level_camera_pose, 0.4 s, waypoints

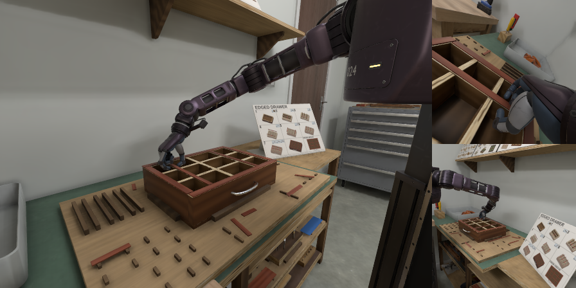R -132 231 583, 12 98 -13, -73 0 -69, 13, tips 14 21 91, 14 58 92, 5 36 62, -8 34 55, -18 33 50. Base. Camera 322, 0 25 97, 100 0 0
R467558396512598487427500431013t500500500i500500500m500500500r500500500l500500500 B500500500

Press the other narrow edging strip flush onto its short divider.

R467552396512598487427500431013t500499500l501500500
